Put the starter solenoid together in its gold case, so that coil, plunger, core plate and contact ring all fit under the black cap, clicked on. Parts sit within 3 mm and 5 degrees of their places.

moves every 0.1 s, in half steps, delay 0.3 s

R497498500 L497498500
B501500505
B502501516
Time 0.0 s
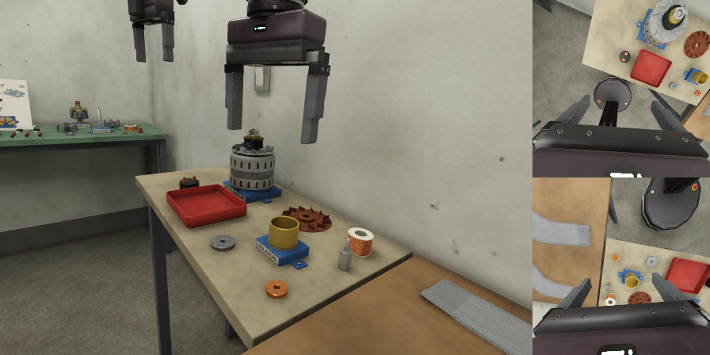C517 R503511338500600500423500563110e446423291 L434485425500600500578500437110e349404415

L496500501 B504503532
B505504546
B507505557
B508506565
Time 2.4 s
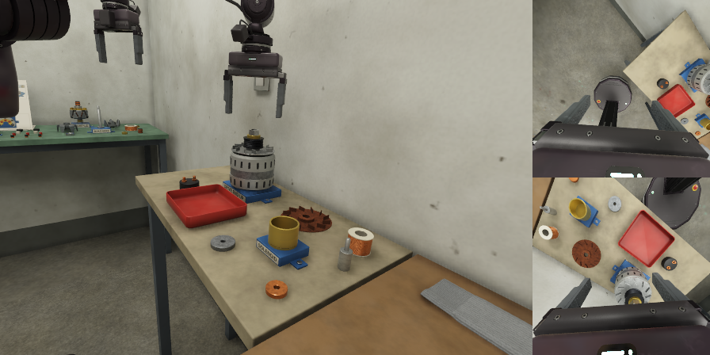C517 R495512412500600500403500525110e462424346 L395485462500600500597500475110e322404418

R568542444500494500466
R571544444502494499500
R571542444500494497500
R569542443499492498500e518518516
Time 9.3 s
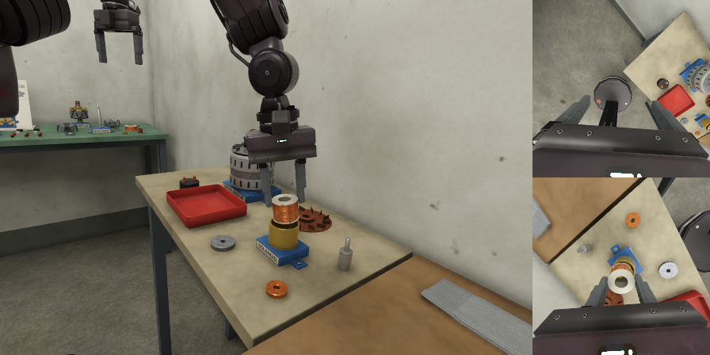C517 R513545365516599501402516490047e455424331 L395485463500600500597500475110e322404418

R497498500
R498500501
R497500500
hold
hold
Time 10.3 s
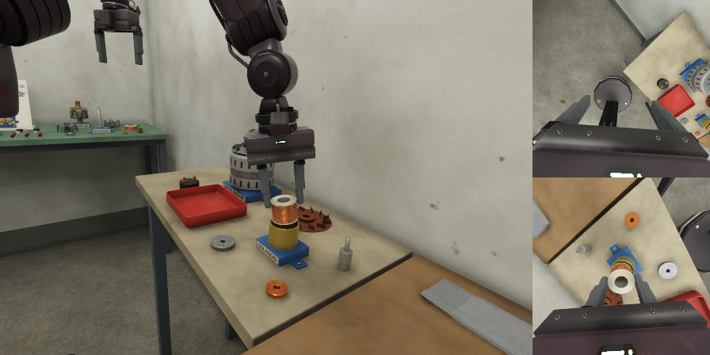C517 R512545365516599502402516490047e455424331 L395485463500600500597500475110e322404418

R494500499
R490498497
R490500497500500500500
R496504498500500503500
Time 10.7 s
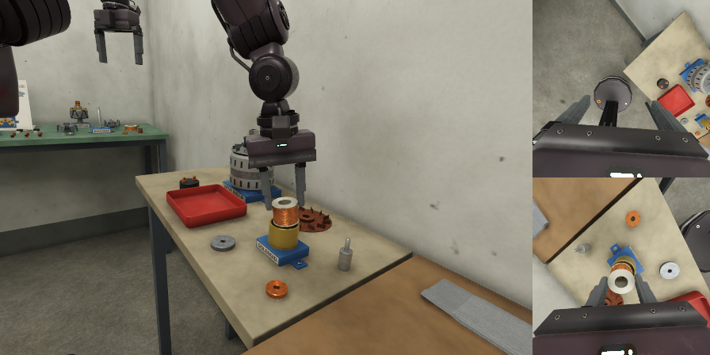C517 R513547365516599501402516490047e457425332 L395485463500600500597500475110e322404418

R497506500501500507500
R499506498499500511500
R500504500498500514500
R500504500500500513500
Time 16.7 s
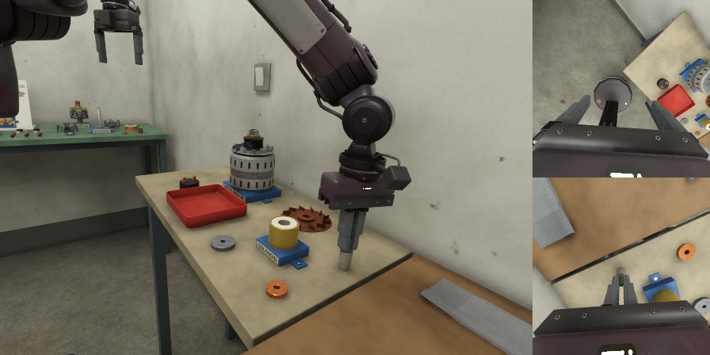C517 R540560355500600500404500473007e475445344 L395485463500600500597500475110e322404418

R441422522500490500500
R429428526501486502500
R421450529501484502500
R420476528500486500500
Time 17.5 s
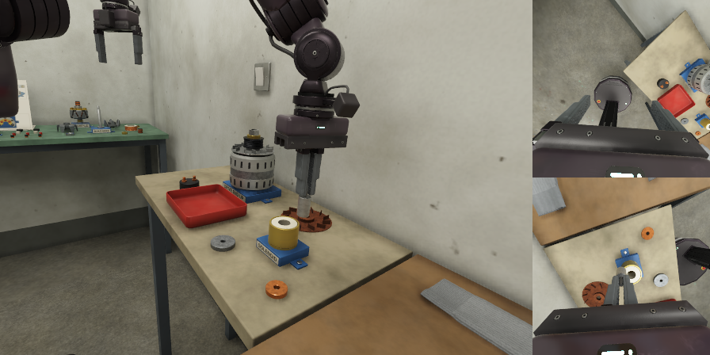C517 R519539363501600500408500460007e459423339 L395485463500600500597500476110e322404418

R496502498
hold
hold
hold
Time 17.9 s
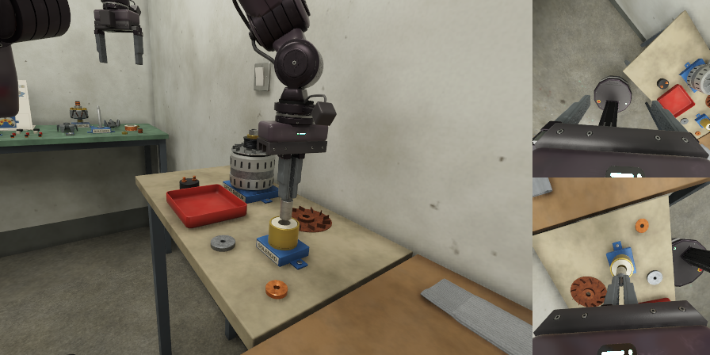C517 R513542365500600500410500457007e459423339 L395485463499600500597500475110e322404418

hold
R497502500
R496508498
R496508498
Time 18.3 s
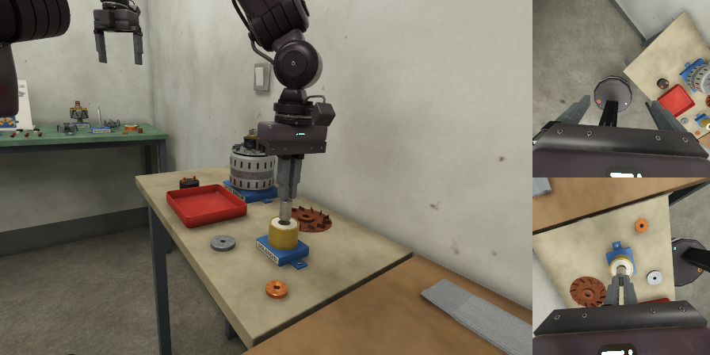C517 R513542365500600500410500457007e459423338 L395485463500600500597500475110e322404418

R496506498
R498506497
R499506498
R499506498
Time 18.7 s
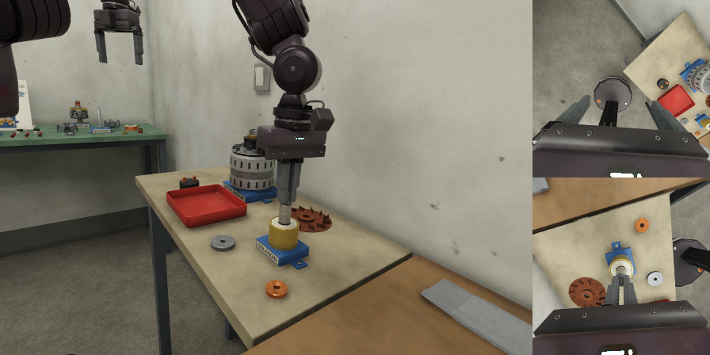C517 R513544365500600500410500457007e459424338 L395485463500600500597500475110e322404418

R497508500
R497508500
R497508500
R498508497
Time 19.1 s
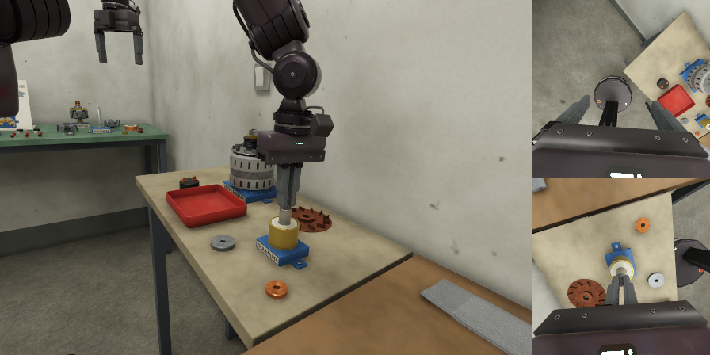C517 R513546365500600500410500457007e460425339 L395485463500600500597500475110e322404418

R498508497
R499506498
R497508500
R496508498
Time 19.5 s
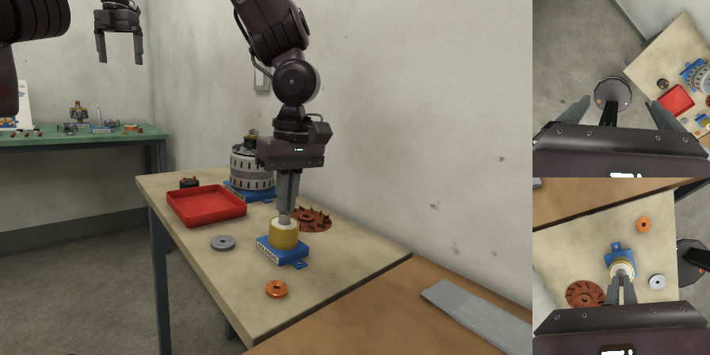C517 R513549365500600500410500457007e462426339 L395485463500600500597500475110e322404418

R496508498
R499508498
R499508498
R496508498
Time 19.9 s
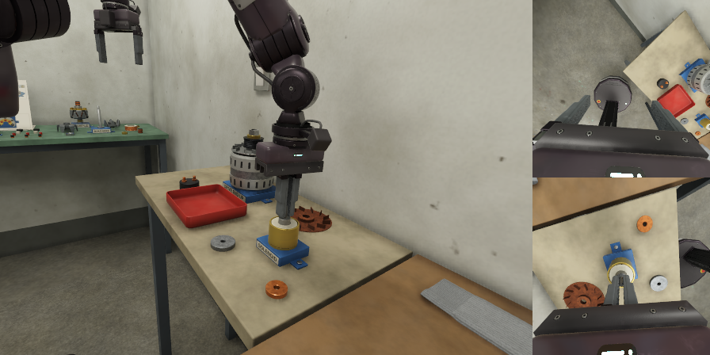C517 R513551365500600500410500457007e463427339 L395485463500600500597500475110e322404418

R496508498
hold
hold
hold
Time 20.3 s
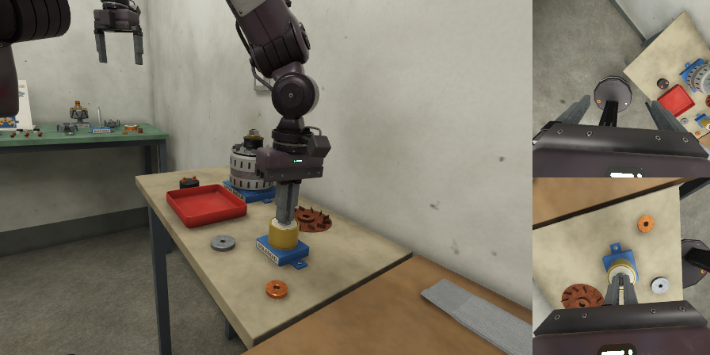C517 R513553365500600500410500457007e464429339 L395485463500600500597500475110e322404418

R497500500500500500540
R497500500500500500540
R497500500500500500540
R497500500500500500540
R499498498500500500540
R498496497500500500529
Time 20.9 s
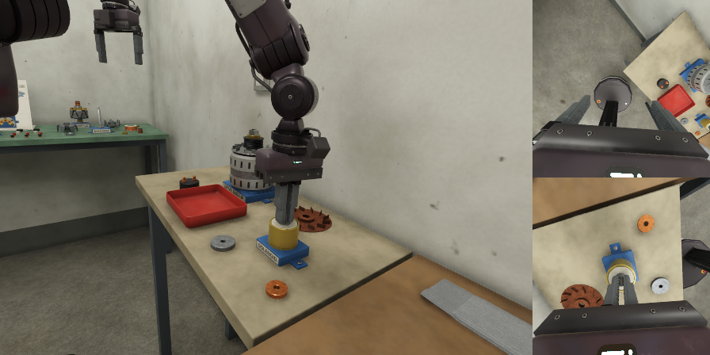C517 R513554365500600500410500457015e464429339 L395485463500600500597500475110e322404418

hold
hold
R496492501
R492484506500498500500
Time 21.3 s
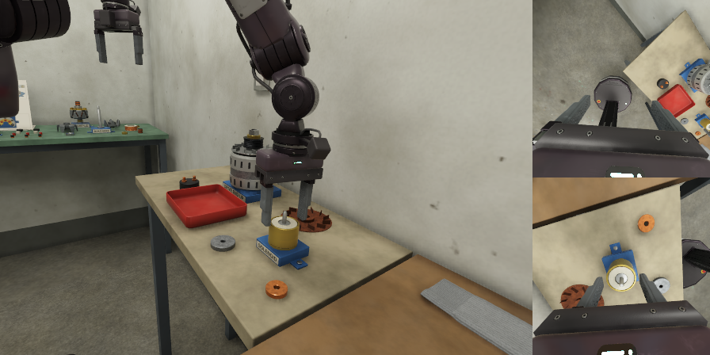C517 R513554365500600500410500457065e465429339 L395485463500600500597500475110e322404418

R478476515500492500500
R457472524499484498500
R435482524500478497500e477472503
R415504511500476500500
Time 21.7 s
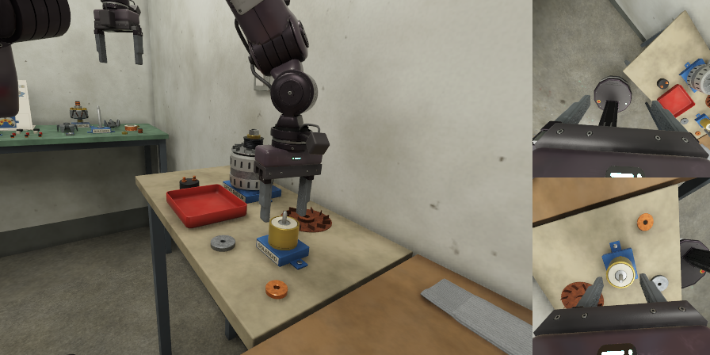C517 R512552366499600500410499455065e464428339 L395485463500600500597500475110e322404418

R411524494501478502500
R419540485501482502500
R438544483500488500500
R460540488500494500500
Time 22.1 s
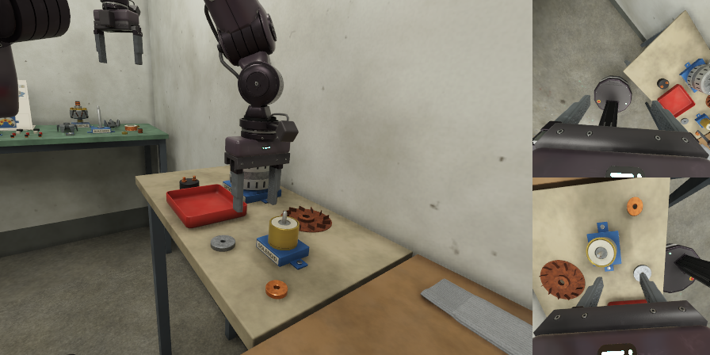C517 R497551370500600500419500441065e459422339 L395485463500600500597500475110e322404418

R478528495
R489514499500498500500
R496504498
hold
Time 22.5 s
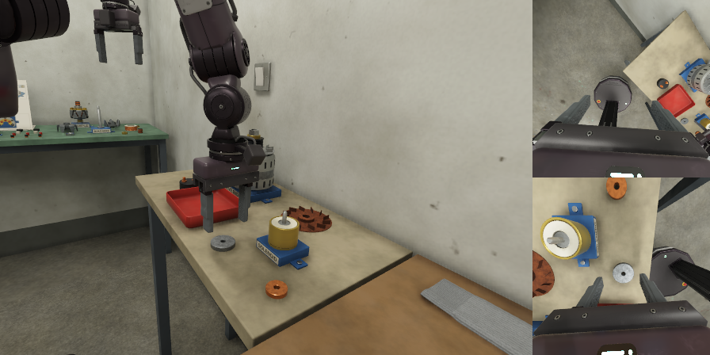C517 R485560368500600500424500435065e460424338 L395485462499600500597500475110e322404418

hold
hold
hold
R496514501500500500494
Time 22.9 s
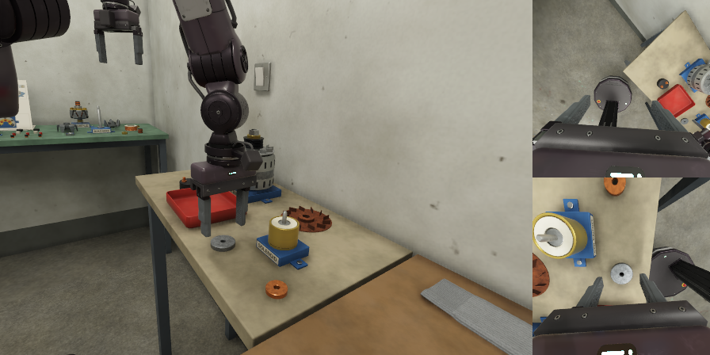C517 R485561368500600500424500435065e461425338 L395485463500600500597500475110e322404418

R496528501
R496530498
R496524498
R496516498
R499510498
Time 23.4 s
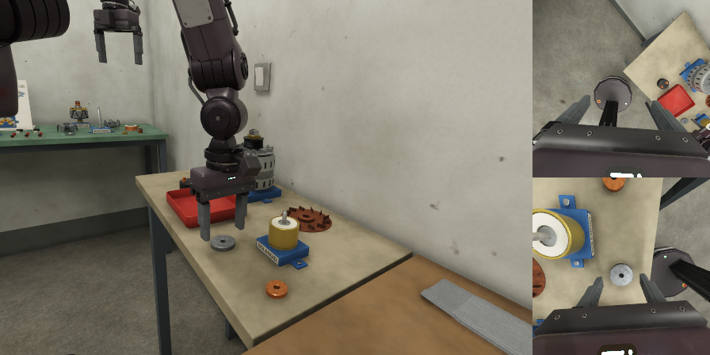C517 R485564368500600500424500435065e463428339 L395485463500600500597500475110e322404418

R497506500
hold
R499498498
hold
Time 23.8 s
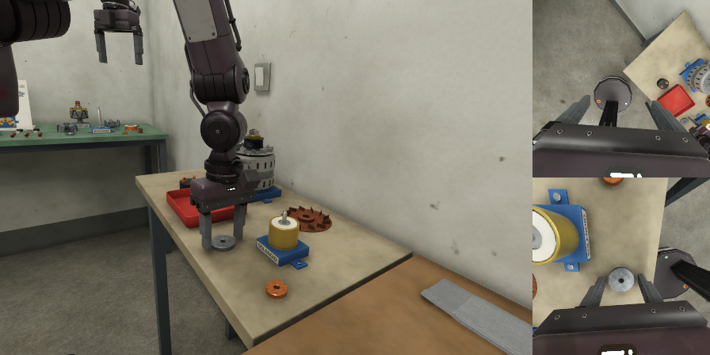C517 R484569368500600500424500435059e466431339 L395485463500600500597500475110e322404418

R499498498500500500460
R499498498500500500460
R497498500500500500460
hold
R499498498502500499460
R499498498502500499490
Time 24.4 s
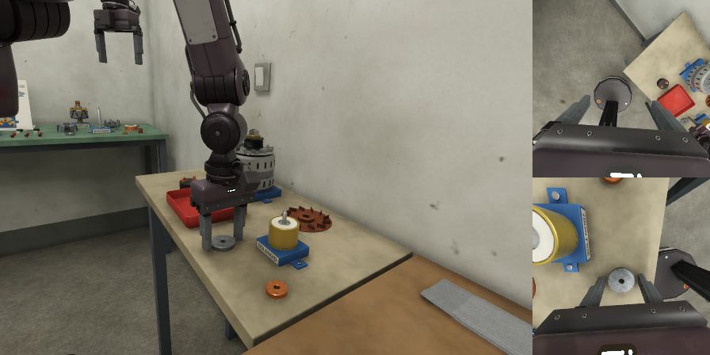C517 R485569368500600500424500435059e466431340 L395485463500600500597500475110e322404418

R499496498500500500490
R500484497500500500490
R506466498
R522442498
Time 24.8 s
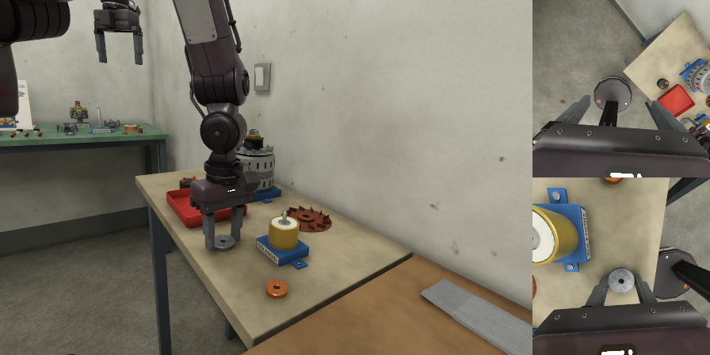C517 R485569368500600500424500435047e466431339 L395485463500600500597500475110e322404418

R539420495
R555412495
R565416495
R575434492
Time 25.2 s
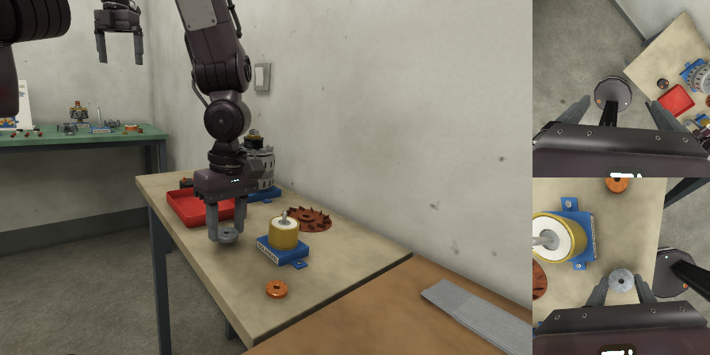C517 R487562368500600500424500435047e462426338 L395485463499600500597500475110e322404418

R579458491
R566490493
R546514494
R523518494
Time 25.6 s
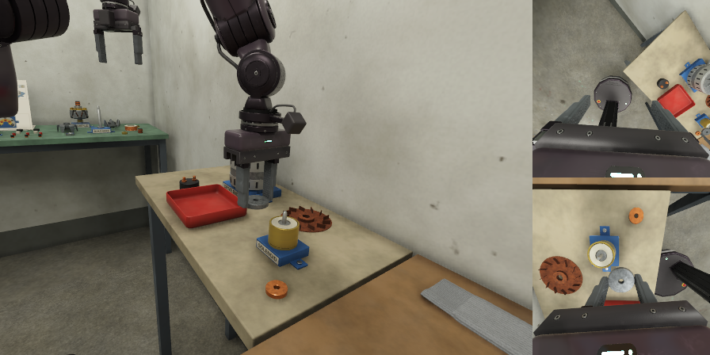C517 R502545366500600500424500435047e455419339 L395485463500600500597500475110e322404418

R505510496
R496502498
hold
hold
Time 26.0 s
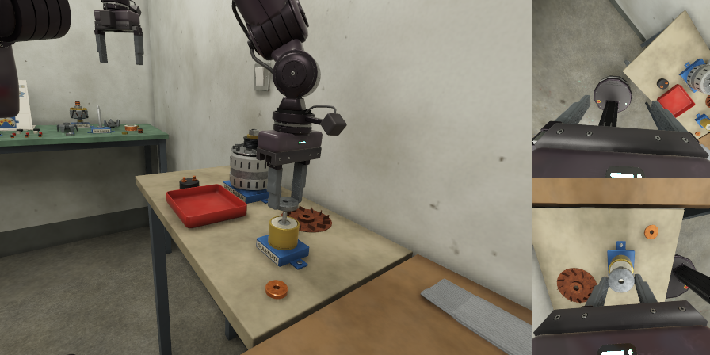C517 R513546365499600500424500435047e460423341 L396485463499600500597501475110e322404418

hold
hold
hold
R498500497
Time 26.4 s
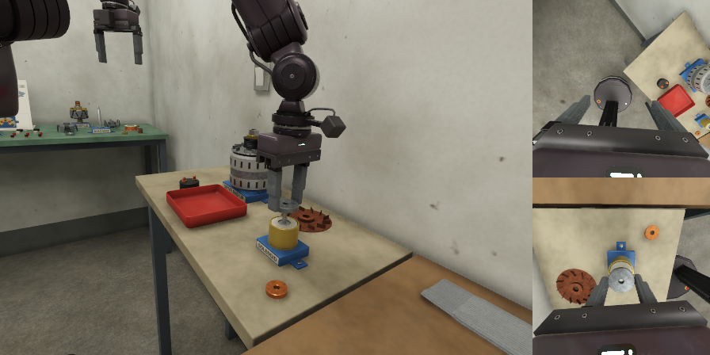C517 R513547365500600500424500435047e461424341 L395485463500600500597500475110e322404418

R498502497
R499504498
R499506498
R496508498
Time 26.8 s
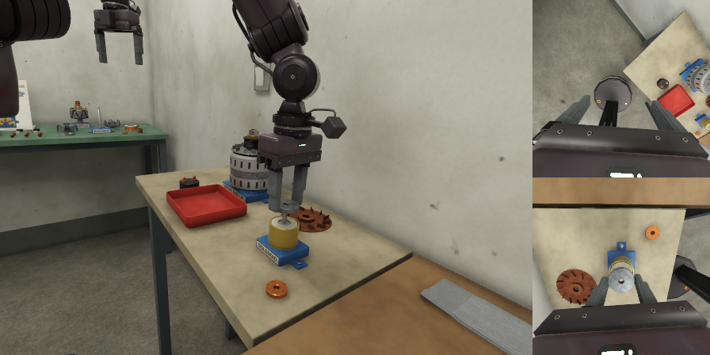C517 R513547365500600500424500435047e461424341 L395485463499600500597500475110e322404418

R496506498
R497506500
R499506498
R499506498
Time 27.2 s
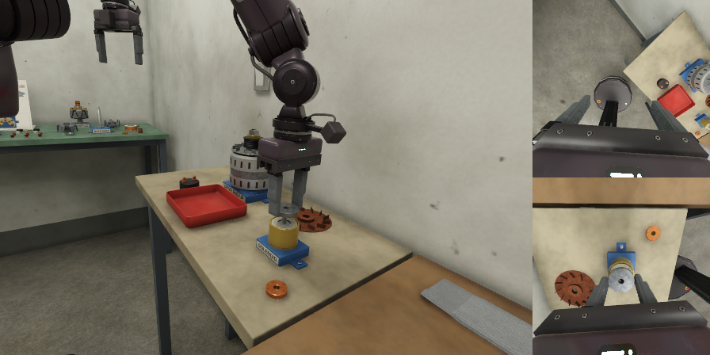C517 R513549365500600500424500435047e462425341 L395485463500600500597500475110e322404418

R499506498
R497508500
R497508500
R498508497
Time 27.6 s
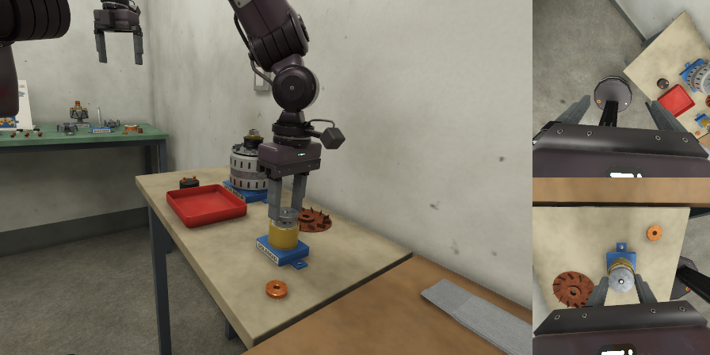C517 R513551365500600500424500435047e463426341 L395485463500600500597500475110e322404418

R498506497
R497504500
hold
hold
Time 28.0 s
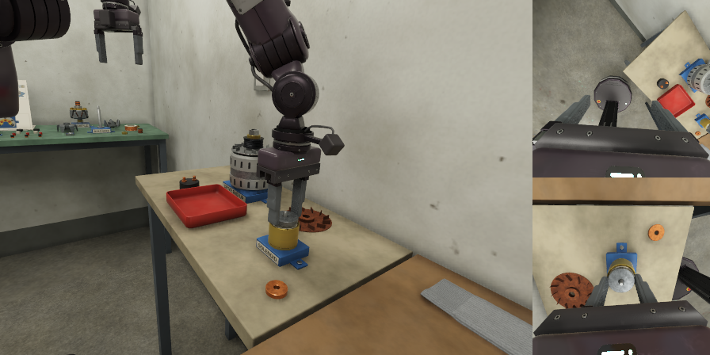C517 R513553365500600500424500435047e464428341 L395485463500600500597500475110e322404418

R498500497500500500515
hold
hold
hold
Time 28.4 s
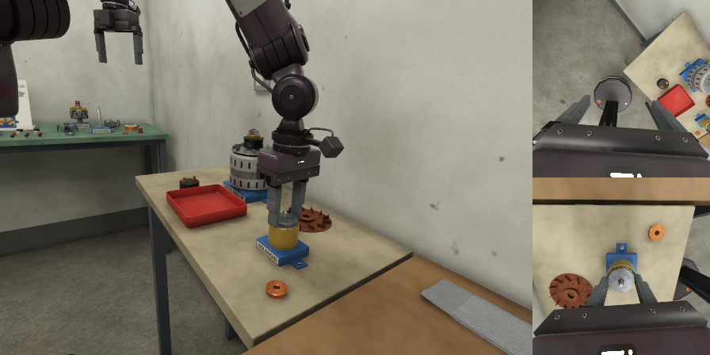C517 R513554365500600500424500435047e464428341 L395485463500600500597500475110e322404418

R497498500
hold
R499492498
R502480493
R509470475
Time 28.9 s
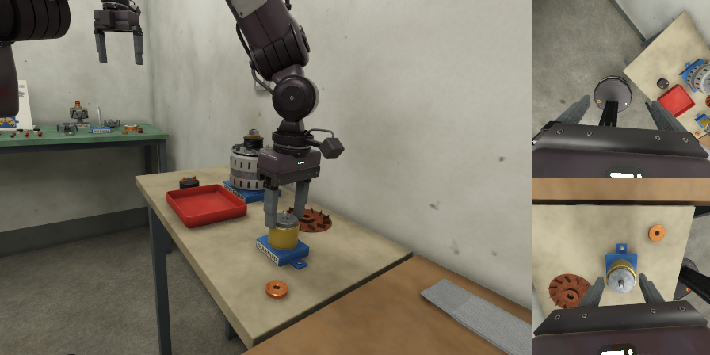C517 R513554365500600500424500435062e465428341 L395485463499600500597500475110e322404418

R516466452
R509478431
R496500414
R480526414
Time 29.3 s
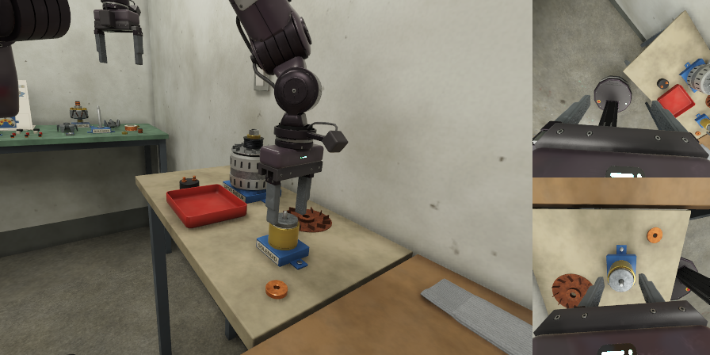C517 R514551363500600500424500435062e463426341 L395485463500600500597500475110e322404418

R473544424
R474550444
R483544465
R491530482
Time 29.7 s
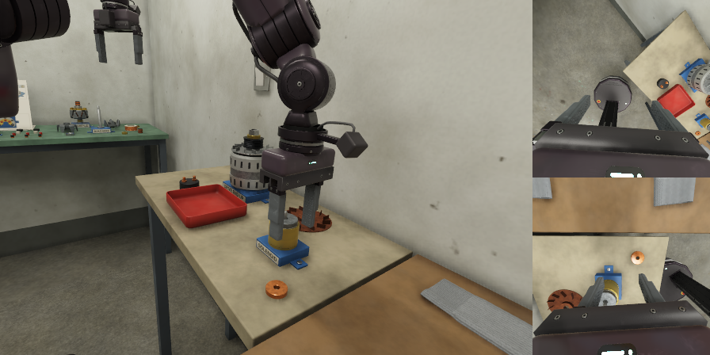C517 R514551346500600500424500435062e460425337 L395485462500600500597500475110e322404418

R494516492
R495506497
hold
L496498498
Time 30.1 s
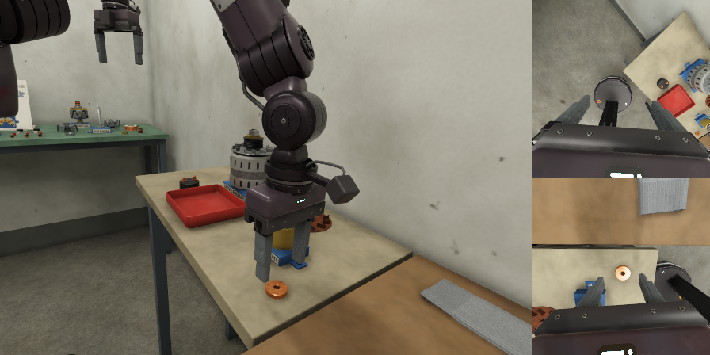C517 R511560338500600500424500435062e462429335 L395485463500600500597500475110e322404418

hold
hold
R497512500500500500484
R496526501
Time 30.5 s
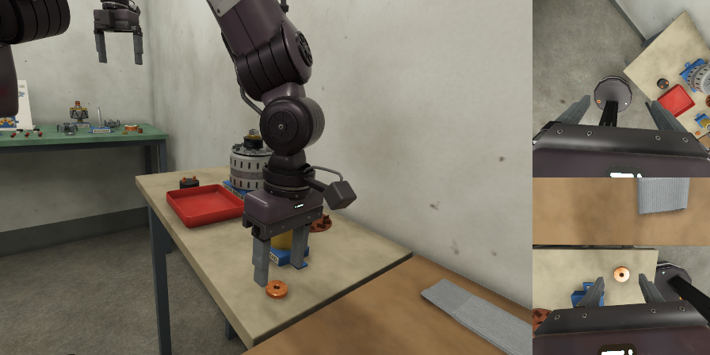C517 R510561337500600500424500435062e463430335 L395485463500600500597500475110e322404418

R496530501
R496524498
R496516498
R497510500
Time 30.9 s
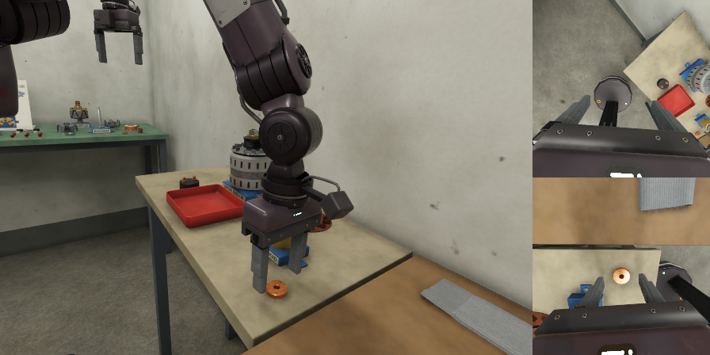C517 R510565338500600500424500435060e464432335 L395485463500600500597500475110e322404418

hold
R497500500
hold
hold
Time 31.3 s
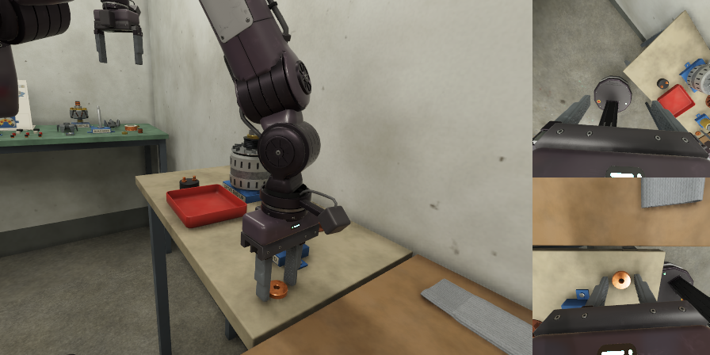C517 R510569338500600500424499435046e466435335 L395485463500600500597500475110e322404418

R499498498500500500460
R498498497500500500460
R496498498500500500460
R497498500
R499498498502500499467
hold
R497490500
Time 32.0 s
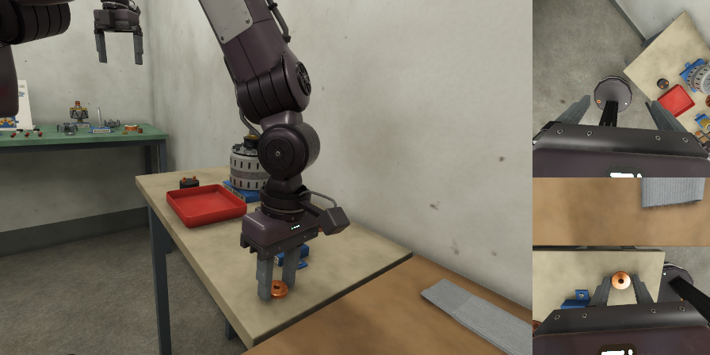C517 R509569337499600500424499435032e466435335 L395485463500600500597500475110e322404418

R498478504
R500456513
R503432526
R505416542
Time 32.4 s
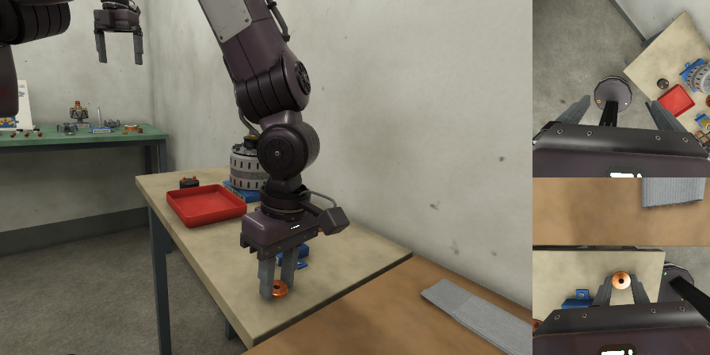C517 R510569338500600500424500435032e466435335 L395485463500600500597500475110e322404418

R508414555
R508426568
R508448581e497482528
R505474577
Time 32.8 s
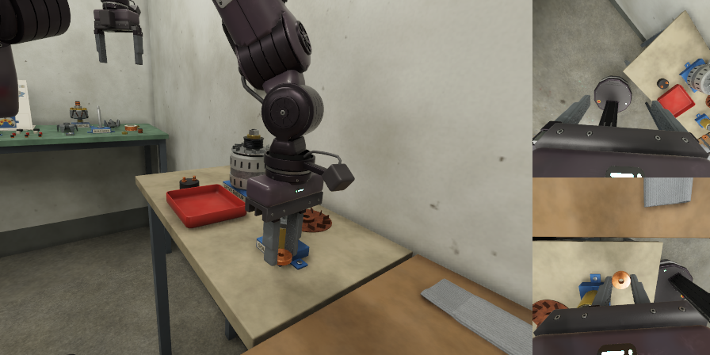C517 R511555344500600500424500435032e460426336 L395485463499600500597500475110e322404418

R502502560
R500514536
R498512514
R497506502
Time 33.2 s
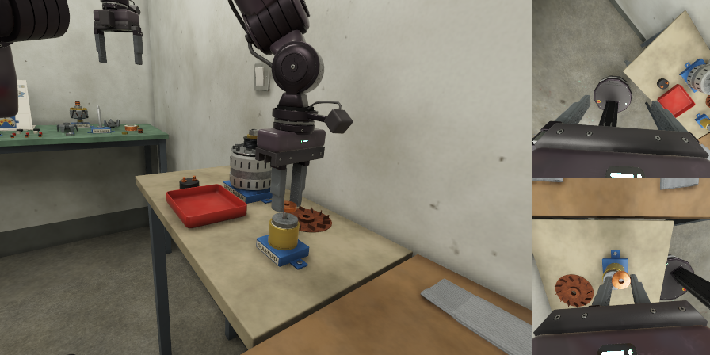C517 R513544360500600500424500435032e458421340 L395485463500600500597500475110e322405418

hold
hold
hold
hold
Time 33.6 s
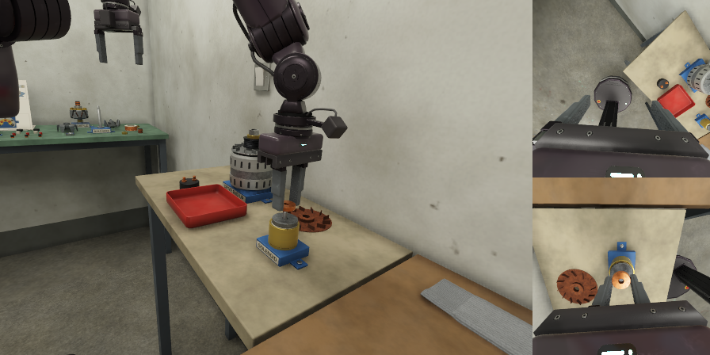C517 R513547365500600500424500435032e461423342 L395485463499600500597500475110e322404418

R498500497
R498504497
R498506497
R499506498
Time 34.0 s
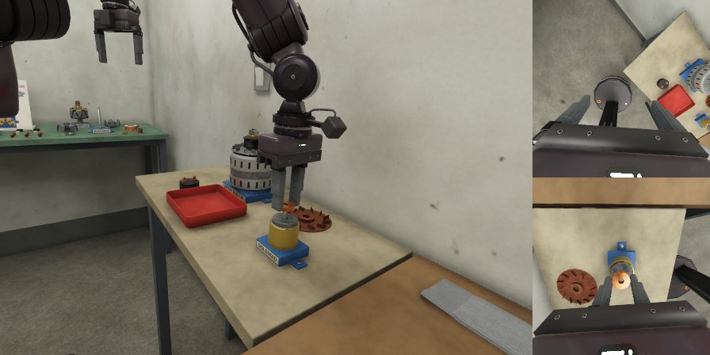C517 R513547365500600500424500435032e461423341 L395485463500600500597500475110e322404418

R497506500
R497506500
R496506498
R498508497
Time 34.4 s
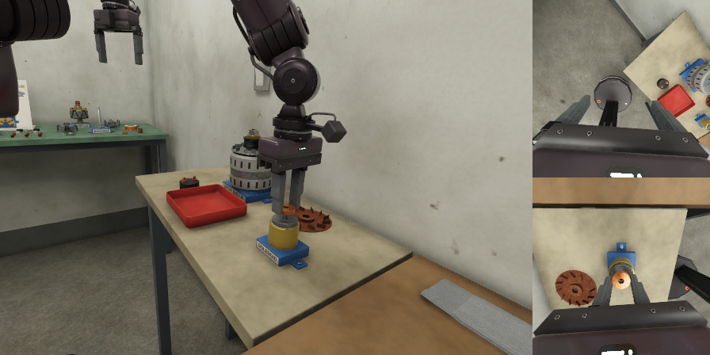C517 R513548365500600500424500435032e462424342 L395485463500600500597500475110e322404418

R499508498
R499506498
R497504500
hold
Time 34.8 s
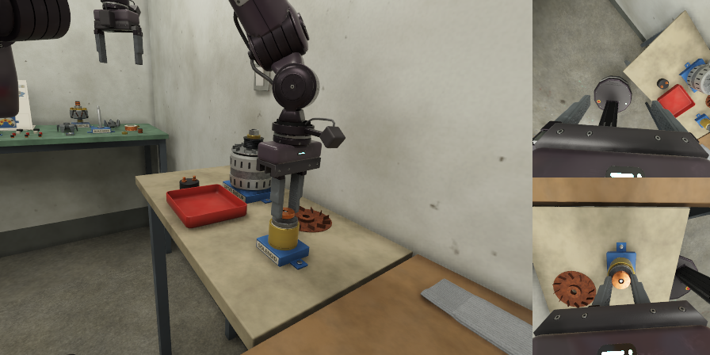C517 R513550365500600500424500435032e463426342 L395485463500600500597500475110e322404418

hold
R496500498500500500540
R496500498500500500540
R496500498500500500540
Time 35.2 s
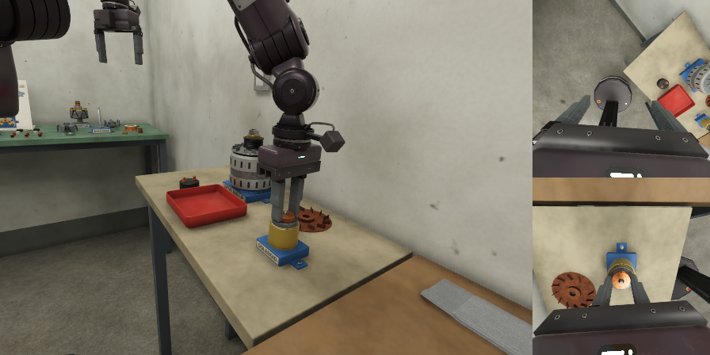C517 R513552365500600500424500435032e463426342 L395485463500600500597500475110e322404418

R496500498500500500540
R499498498500500500532
hold
hold
hold
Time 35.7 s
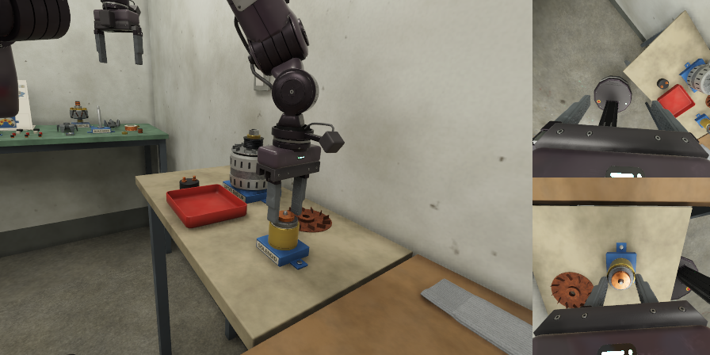C517 R513552365500600500424500435056e463426342 L395485463500600500597500475110e322404418

R494492502
R489482506
R476474521
R456470545
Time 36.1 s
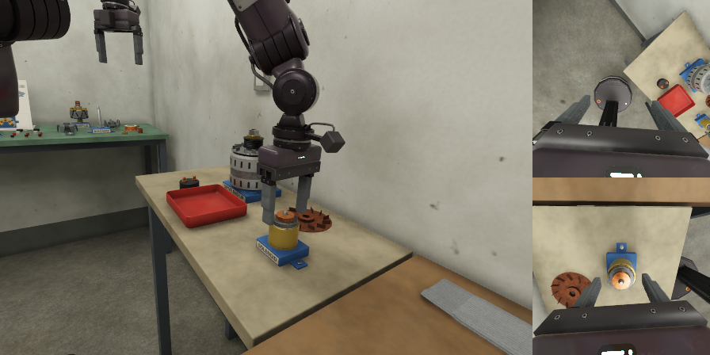C517 R513552365500600500424500435073e463426342 L395485463500600500597500475110e322404418

R441474564
R431482575
R430490579
R430494579
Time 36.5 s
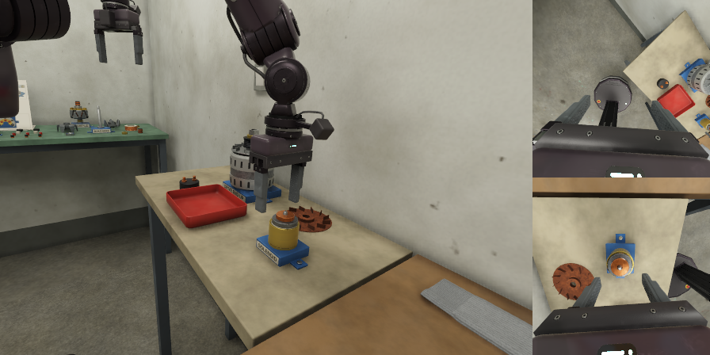C517 R508547371500600500424500435073e460423342 L395485463499600500597500475110e322404418

R428498577e517510522
R428500577e522514528
R428502577
R427504578
